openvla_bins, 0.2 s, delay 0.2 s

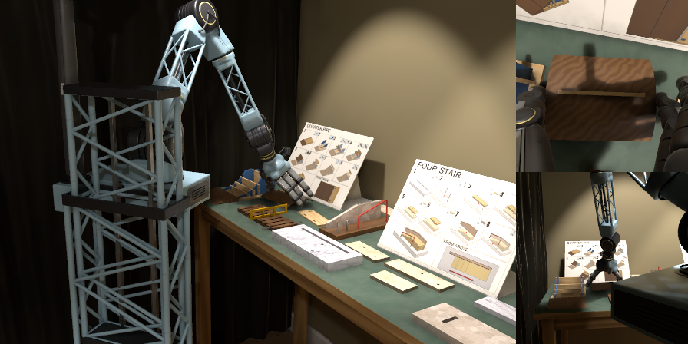R 109 81 2183, 39 77 50, 63 18 -76, 152, tips 0 -92 176, 30 107 170, 0 89 179, -30 108 169. Camera 1505, 1 -97 -25

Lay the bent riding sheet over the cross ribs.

128 124 127 124 123 131 241 128 128 128 128 128 128 128 128 128 128 128 128
